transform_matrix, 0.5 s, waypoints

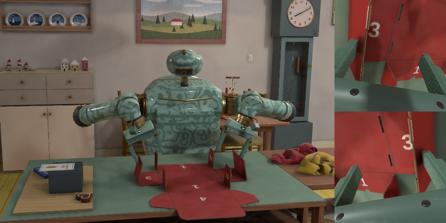R 564 -204 92, 0 37 -93, 0 -93 -37, 90. L 565 112 93, 0 -38 -93, -1 -93 38, 90. Base. Camera 2117 -384 545, -97 16 -18, 16 99 1
right matrix: 1.000 0.003 0.005 0.564 0.002 -0.930 0.368 -0.204 0.005 -0.368 -0.930 0.092; gripper: 0.090
left matrix: 1.000 -0.009 0.004 0.565 -0.007 -0.925 -0.379 0.112 0.007 0.379 -0.925 0.093; gripper: 0.090
base: 0.000 0.000 0.000

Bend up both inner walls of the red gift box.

right matrix: 1.000 0.003 0.007 0.565 0.002 -0.995 0.095 -0.223 0.007 -0.095 -0.995 0.042
left matrix: 1.000 -0.008 0.005 0.566 -0.007 -0.994 -0.108 0.132 0.005 0.108 -0.994 0.043
